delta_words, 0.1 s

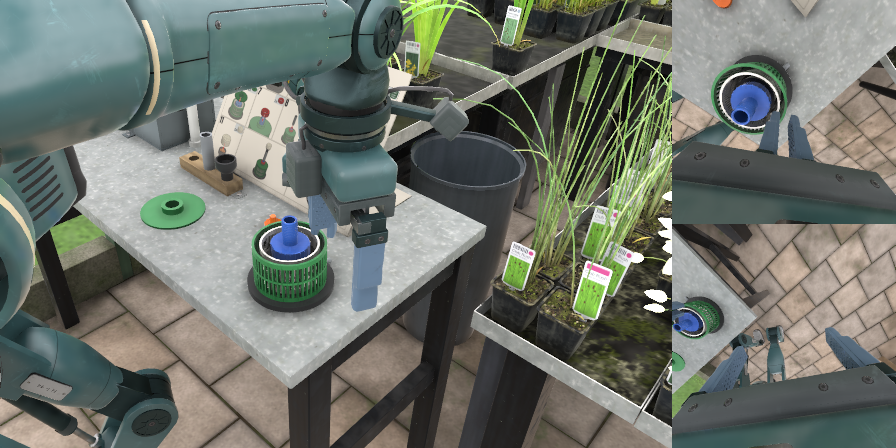R 12 332 416, 0 100 0, 33 0 -94, 110. L -6 505 696, 0 100 0, 97 0 -26, 13. Base. Camera 1409, 1 58 81, 100 -2 0

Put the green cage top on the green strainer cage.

R right 0 L left 17 up 28 away 12 ccw 4 B500500500
